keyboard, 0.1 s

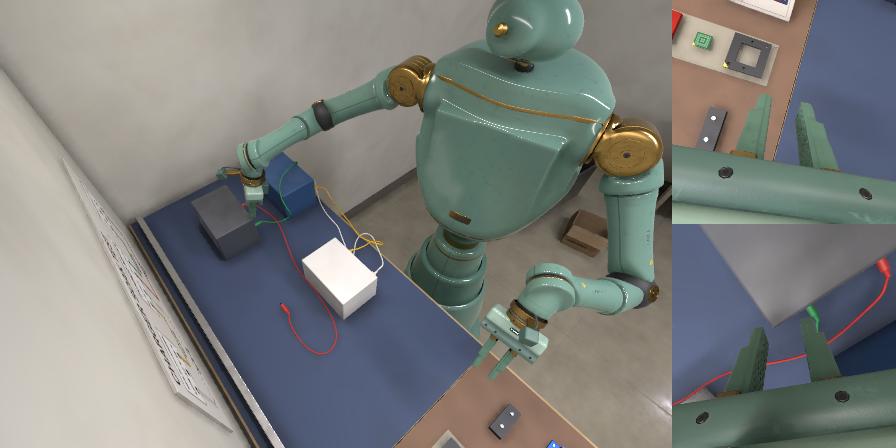R -292 819 737, -23 97 -5, -27 -2 96, 31. L 281 763 236, -46 76 -45, -70 0 71, 24. Base. Camera 1778, -3 77 63, 100 3 0

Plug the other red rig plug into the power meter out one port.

R> d13 f4 s31 e4
